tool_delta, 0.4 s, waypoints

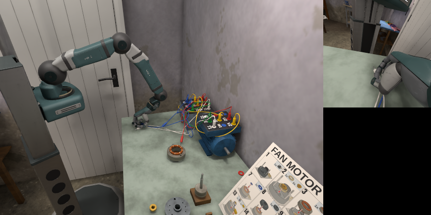R -150 653 919, -8 91 -41, -98 0 20, 0, tips 19 40 104, 20 51 104, 7 45 64. Base. Camera 657, -2 49 87, 100 3 0

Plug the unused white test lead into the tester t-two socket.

R496502507500500500520t497483502i497523506m499499510 B500500500
